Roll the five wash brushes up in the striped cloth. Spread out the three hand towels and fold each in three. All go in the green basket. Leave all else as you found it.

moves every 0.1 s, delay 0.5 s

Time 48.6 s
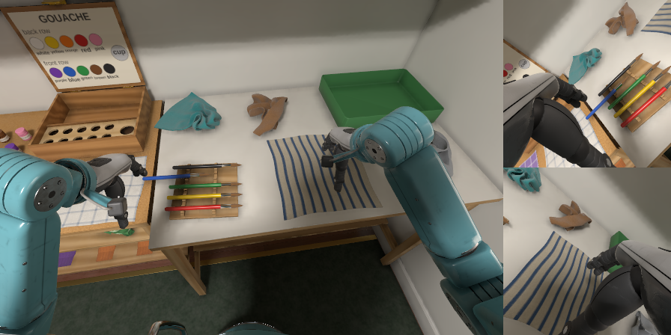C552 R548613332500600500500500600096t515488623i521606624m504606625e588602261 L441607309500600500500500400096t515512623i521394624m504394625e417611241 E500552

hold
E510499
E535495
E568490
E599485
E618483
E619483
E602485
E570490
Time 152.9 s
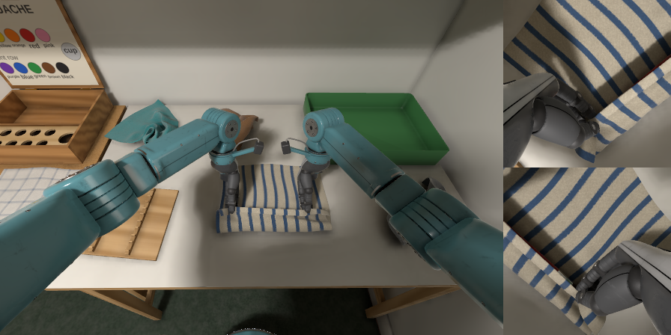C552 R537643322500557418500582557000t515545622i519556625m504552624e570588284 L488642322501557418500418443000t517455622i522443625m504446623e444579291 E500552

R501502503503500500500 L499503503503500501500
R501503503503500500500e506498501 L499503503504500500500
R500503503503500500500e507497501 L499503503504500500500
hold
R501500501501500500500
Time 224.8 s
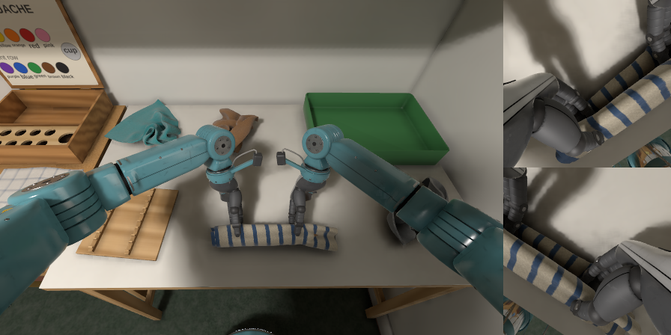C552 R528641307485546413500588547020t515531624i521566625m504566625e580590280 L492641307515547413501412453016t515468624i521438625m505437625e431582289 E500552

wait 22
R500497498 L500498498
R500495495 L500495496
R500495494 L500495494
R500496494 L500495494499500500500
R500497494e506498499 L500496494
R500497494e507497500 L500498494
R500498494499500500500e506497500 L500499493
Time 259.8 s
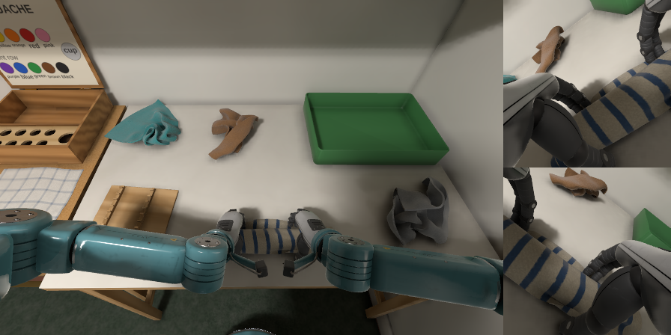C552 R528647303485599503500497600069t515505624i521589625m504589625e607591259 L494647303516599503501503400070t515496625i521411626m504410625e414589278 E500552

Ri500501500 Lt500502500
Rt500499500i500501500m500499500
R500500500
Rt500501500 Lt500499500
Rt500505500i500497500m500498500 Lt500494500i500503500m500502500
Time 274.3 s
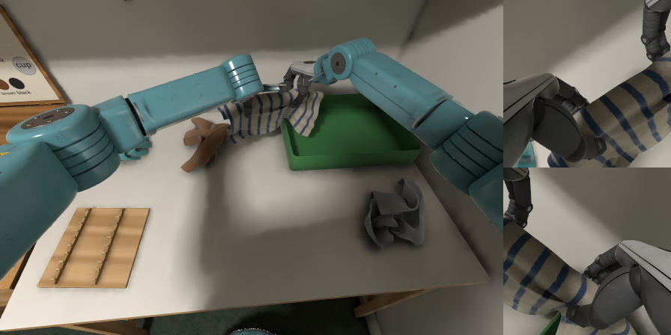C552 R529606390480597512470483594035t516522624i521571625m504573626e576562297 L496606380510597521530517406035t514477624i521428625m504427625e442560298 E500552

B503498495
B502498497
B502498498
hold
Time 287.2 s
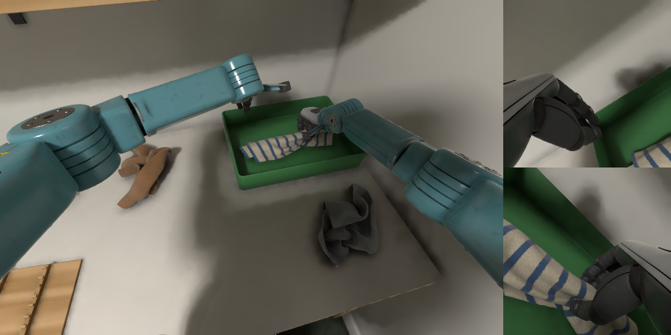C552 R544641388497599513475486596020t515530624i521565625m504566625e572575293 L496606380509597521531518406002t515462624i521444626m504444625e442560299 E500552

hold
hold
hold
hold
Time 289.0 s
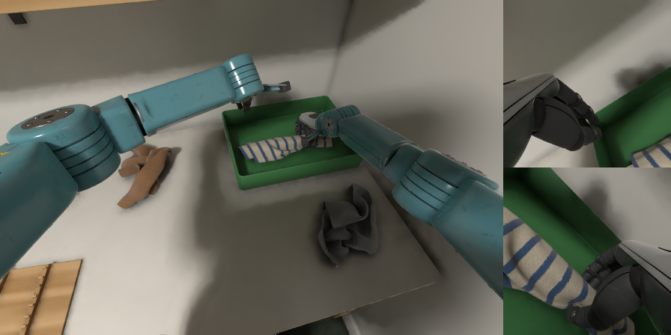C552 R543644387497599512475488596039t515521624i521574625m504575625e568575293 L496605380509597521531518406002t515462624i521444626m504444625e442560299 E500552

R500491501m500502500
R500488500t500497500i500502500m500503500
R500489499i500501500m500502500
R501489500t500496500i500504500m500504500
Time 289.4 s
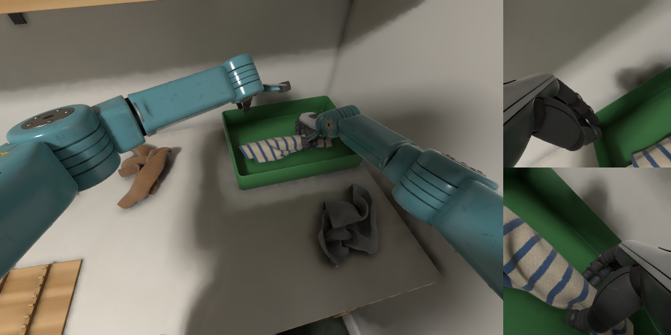C552 R543645387497599512475488596048t515516624i521581625m504578625e568575293 L496605380509597521531518406002t515462624i521444626m504444625e442560299 E500552

R500489500t500498500i500501500m500501500e510494501
R500488500t501495500i500504500m500505500
R500489500
R500493500
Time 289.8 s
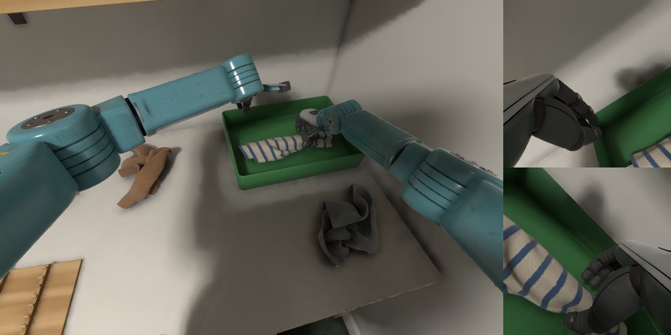C552 R543641387497599512475488596053t515513624i521581625m504581625e571575293 L496606380510597521531518406002t515462624i521444626m504444625e442560299 E500552

Rt500499500
R500499500
hold
hold
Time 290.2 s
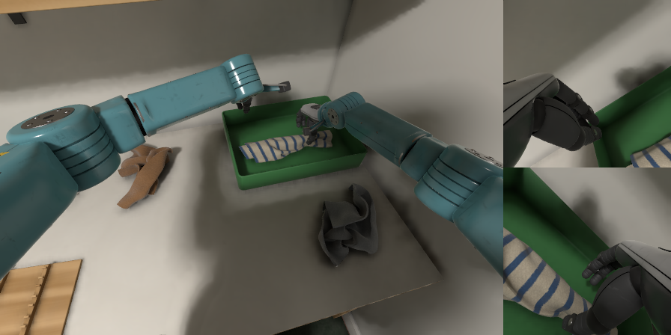C552 R543636387497599512475488596061t515509624i521585625m504585625e575573293 L496606380510597521531518406002t515462624i521444626m504444625e442560299 E500552

L500499500
R500500500
Re507505501 Le498504502
R500499500e511508501 Le496506504
Re512510502 Le496507505
Re511509502 Le496507505
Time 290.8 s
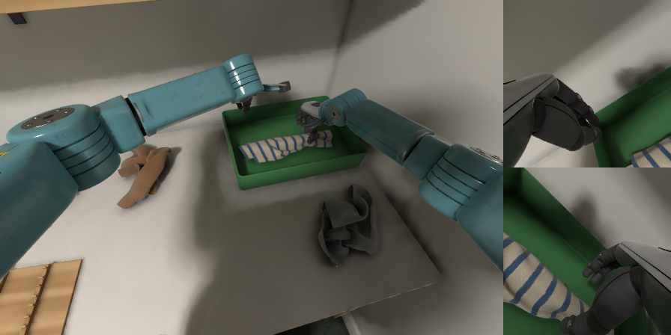C552 R543635387497599512475488596064t515507624i521586625m504587625e576572293 L496605380509597521531518406002t515462624i521444626m504444625e442560299 E500552

Re512511502 L500499499e496510506
Re513512503 Le496510507
Re513513504 Le495511507
Re513514504 Le496512508
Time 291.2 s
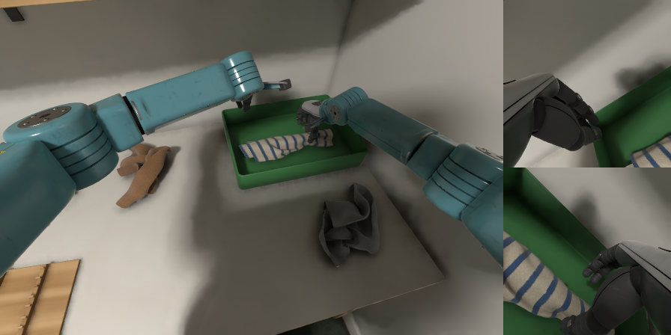C552 R543633386497599512475488596064t515507624i521586625m504587625e579572293 L496603379509597521531518406002t515462624i521444626m504445625e441560299 E500552

R500499500e513515504 L500499500e496513508
Re512515505 Le496513509
Re511515505 Le497513509
Re510515505 Le497512509
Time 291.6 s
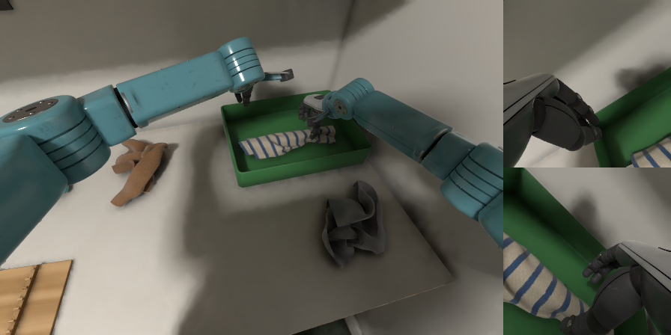C552 R543626384497599512475488596064t515507624i521586625m504587625e584570291 L496597376510597521531518406002t515462624i521444626m504445625e440557299 E500552

Re509515505 Le497512509
Re509515506 Le498512509
Re509515506 Le498513509
R500500500e508514506 Le499513509
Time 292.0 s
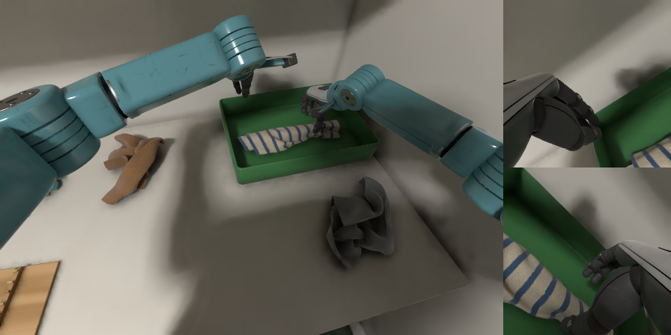C552 R543616380497599512475488596064t515507624i521586625m504587625e589567289 L496587373510597521531518406002t515462624i521444626m504445625e438553299 E500552

Re507513506 Le499511508
R500500500e506511505 L500500500e499509507
Re504510505 L500501500e500508506
Re503509504 Le500507505
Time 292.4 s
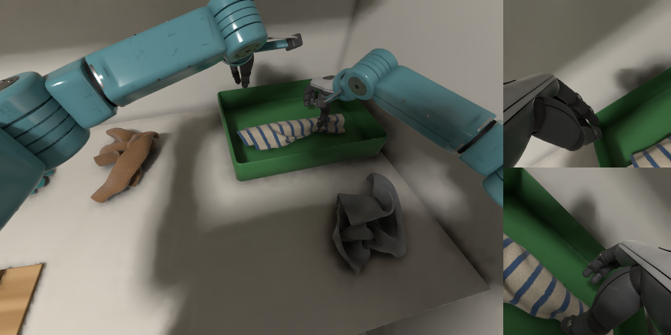C552 R543607376497599512475488596064t515507624i521586625m504587625e593564288 L496578368510597522530518406002t515462624i521444626m504445625e436549299 E500552

R502504501e503508503 Le500506504
Re503506502 L504503503
R504503503e500499500 L504502503e500499500
hold
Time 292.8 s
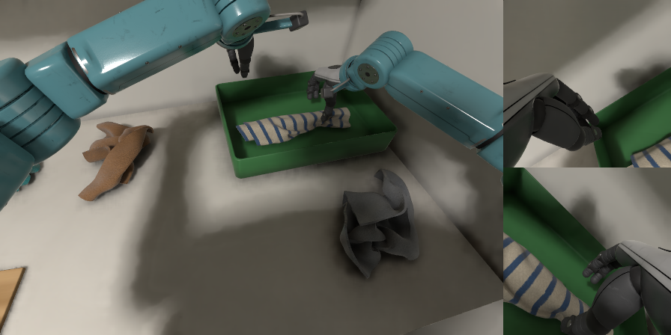C552 R544598372497599512475488596064t515507624i521586625m504587625e597561286 L496569364510597522531518406002t515462624i521444626m504445625e436546298 E500552

hold
hold
R506501503
R503503502
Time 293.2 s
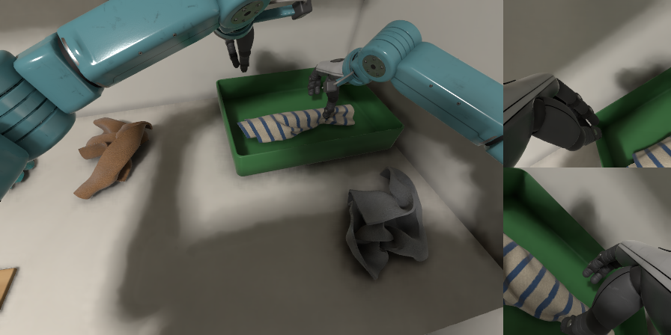C551 R543593370498599513475487596064t515507624i521586625m504587625e599560287 L497565362510597522531518406002t515462624i521444626m504445625e437544299 E500552

hold
hold
R502503502
R498503502
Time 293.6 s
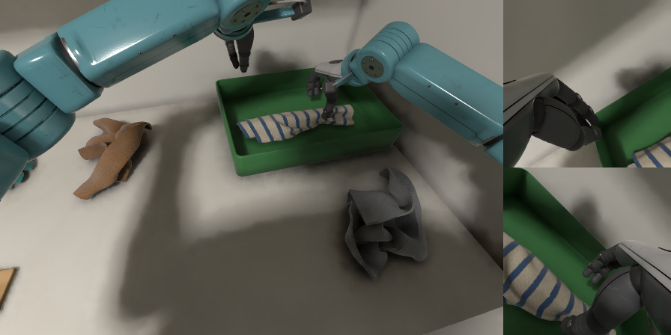C551 R543594370497599512475488596064t515507624i521586625m504587625e598561287 L496565363510597522531518406002t515462624i521444626m504445625e437544298 E500552

R496503501
R495503500
R495502499
hold
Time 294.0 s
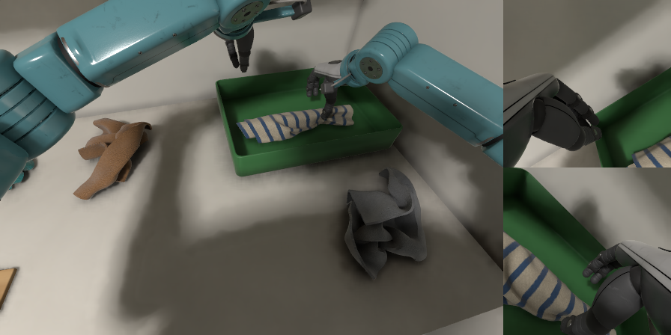C551 R542595370497599512475488596064t515507624i521586625m504587625e598561287 L496565363510597522531518406002t515462624i521444626m504445625e437544299 E500552

R503502502
R501500501
hold
hold
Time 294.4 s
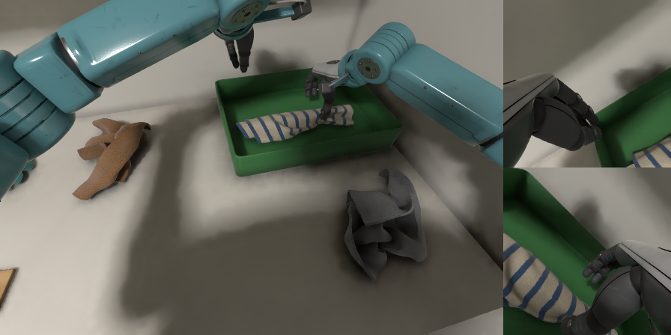C551 R541595370497599512475488596064t515507624i521586625m504587625e597561287 L496565363510597522531518406002t515462624i521444626m504445625e436544298 E500552

hold
R500501500
R500500501
R499499504497500499500
R497497506495500499500
R496496507495500499500
R496496507496500499500
R496497507495500499500
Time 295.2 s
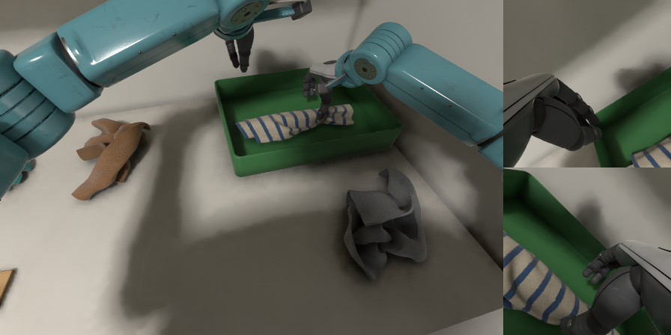C552 R539595369497599512475488596064t515507624i521586625m504587625e596561286 L496565362510597521531518406002t515462624i521444626m504445625e436544298 E500552

R496496508495500499500
R496496507495500499500
R496496507495500498500
R496496507496500498500
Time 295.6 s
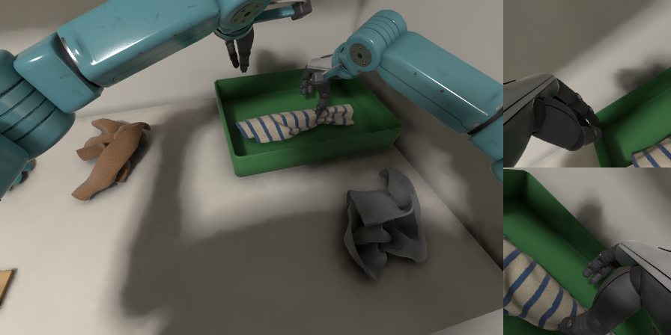C552 R538594371498600506475494597064t515507624i521586625m504587625e592559289 L496565362509597521531518406002t515462624i521444626m504445625e436544298 E500552

R496497506496500499500
hold
R500499501
hold
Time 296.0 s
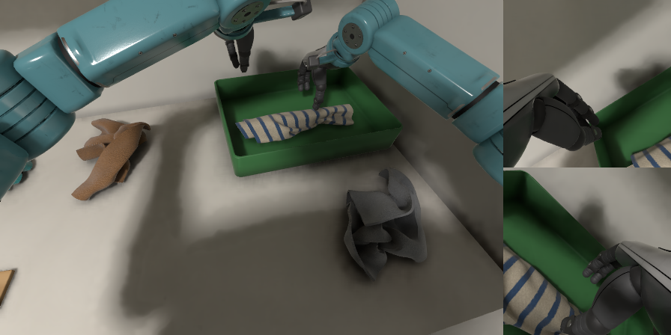C552 R537592374500600498475502597064t515507624i521586625m504587625e585555292 L496565362509597521531518406002t515462624i521444626m504445625e436544298 E500552

hold
R500501500 L500501500
hold
R500501501e496494498 L500501500e500497497
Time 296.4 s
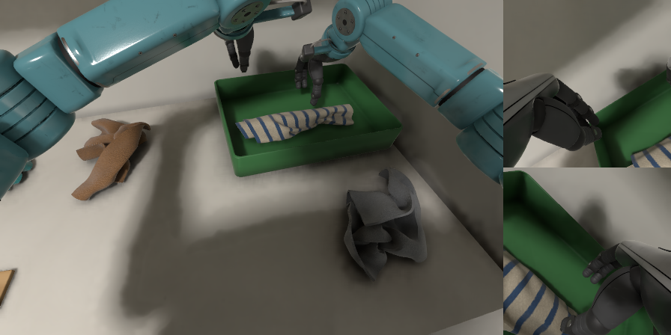C552 R535591376501600493475507596064t515507624i521586625m504587625e579552295 L496565362509597521531518406002t515462624i521444626m504445625e436544298 E500552

R500501501e494490496 L500501500e500493495
Re492489495 Le501491493
Re491490494 Le501492493
Re490487494 L500502501e501490492
Re489485494 Le501489492
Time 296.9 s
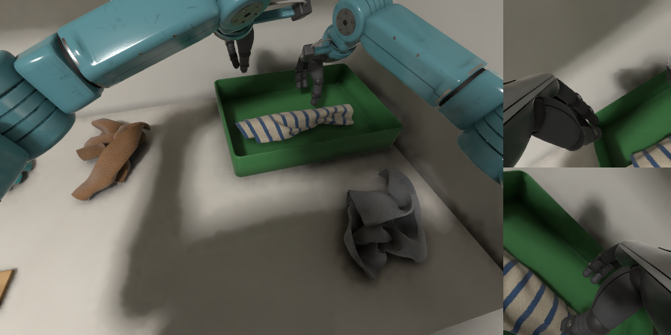C552 R536591376501600493475507597064t515507624i521586625m504587625e579552295 L496566362509597521531518406002t515462624i521444626m504445625e436544298 E500552

Re487485494 Le502489492
Re487486494 L500500500e502489492
R500500500e487486494 Le502489493
Re488487495 Le502491494
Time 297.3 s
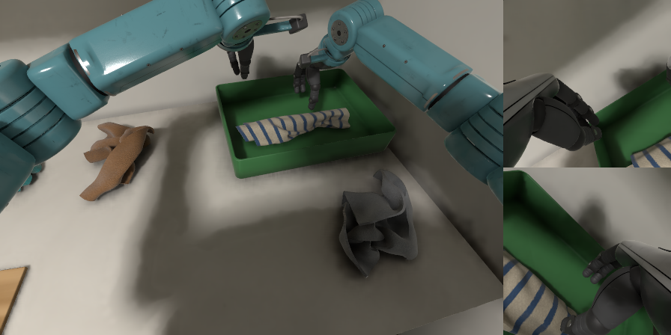C552 R536598379501600493475507597064t515507624i521586625m504587625e576554296 L496572366509597521531518406002t515462624i521444626m504445625e436547298 E500552

R500499500e490490496 L500499500e501493495
Re493494498 L500499500e501495497
L500499500
hold
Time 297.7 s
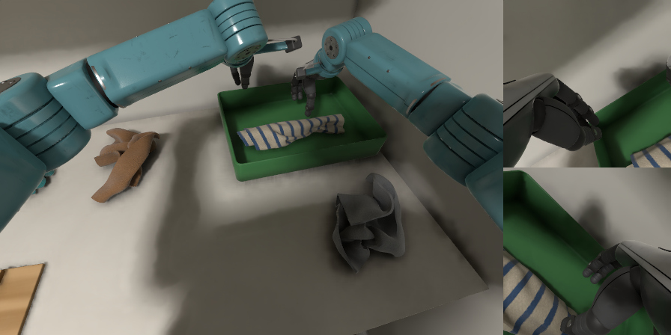C552 R536606383501600493475507597064t515507624i521586625m504587625e571556297 L496581370509597521530518406002t515462624i521444626m504445625e437551299 E500552

hold
R500499500
hold
Lt500502500i500498500m500498500
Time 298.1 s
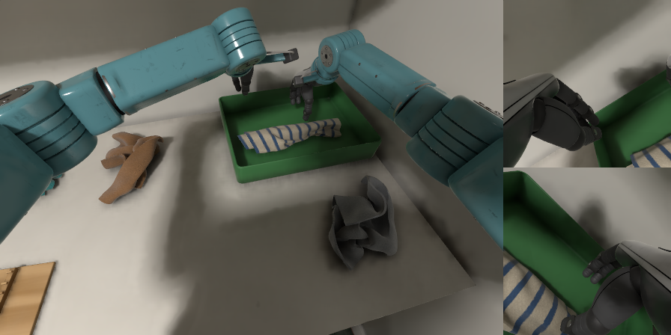C552 R536611386501600493475507597064t515507624i521586625m504587625e566557298 L496586372509597521531518406002t515462624i521444626m504445625e437553299 E500552

R497500496501500500500 L496500499499501500500
R493501491502500500500 L492500498t500502500m500498500
R493503488503500500500 L490500496498502499500t500504500i500497500m500497500
R493504489503500501500 L491501495497502499500t500502500i500498500m500498500
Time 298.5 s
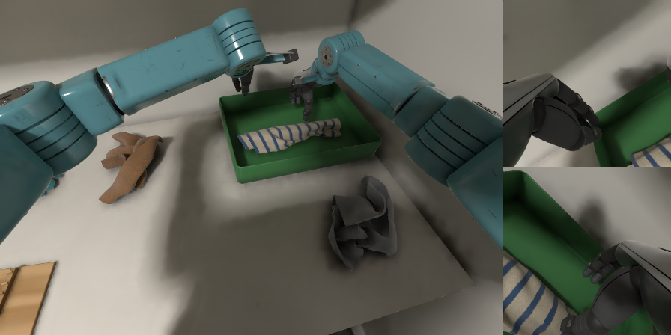C552 R535612385501600493475507597064t515507624i521586625m504587625e566557298 L496586372509597521531518406002t515462624i521444626m504445625e437553299 E500552

R493505490503500501500 L490501496497502499500t500504500i500496500m500496500
R494506492503500501500 L491501496498502499500t500502500i500498500m500498500
R496509493 L490502495497502499500t500507500i500494500m500494500
R496512495501500501500 L490503494496501499500t500502500i500498500m500498500
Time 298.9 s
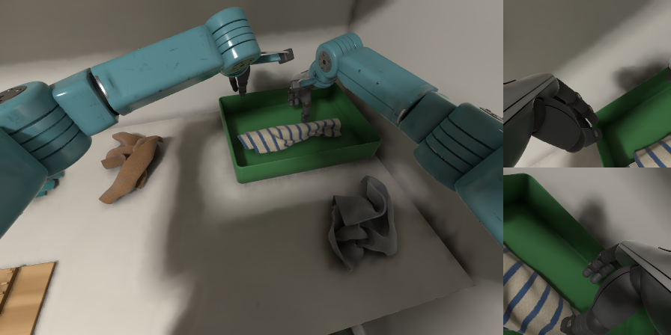C552 R534612383501600495475505597064t515507624i521586625m504587625e570559297 L494586371510597520529517406006t515464624i521442625m504442625e435553299 E500552

R497514496501500500500 L490503495497501499500t500506500i500494500m500494500
R498515497501500500500 L491502495497501499500t500502500i500498500m500498500
R499513498 L493502496t500507500i500494500m500494500
R499512499 L496502498t500502500i500499500m500499500
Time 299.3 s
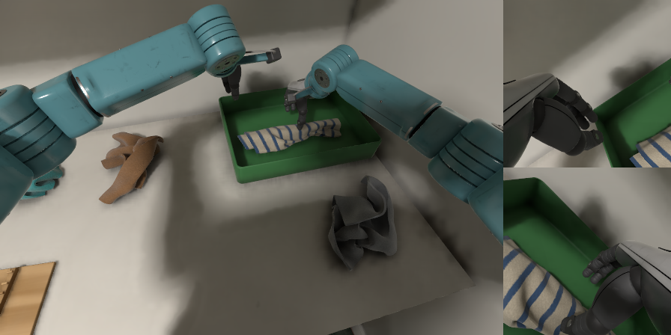C552 R531614379500600500475500597064t515507624i521586625m504587625e576563295 L490587369512598516527513404013t515467624i521439625m504439625e430554298 E500552

R500510500 L497502498t500505500i500496500m500495500
R500510500 L498502498t500501500i500498500m500498500
R500508500 L498502499t500503500i500496500m500496500
R499507500 L498502499i500498500m500499500
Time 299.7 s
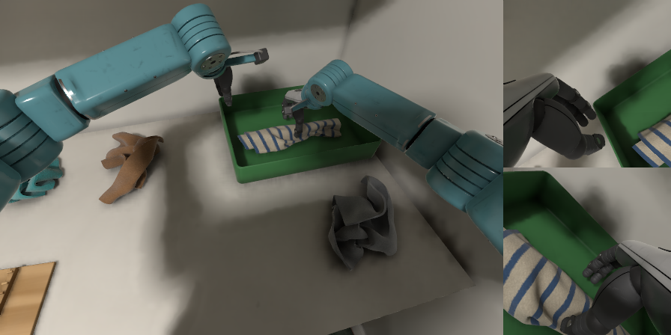C552 R530620378500600501475499597064t515507624i521586625m504587625e577567293 L486588367514598511525508404024t515472624i521434625m504434625e425555297 E500552

R500506501 Lt500503500i500498500m500498500
R500506500
R500504500
hold
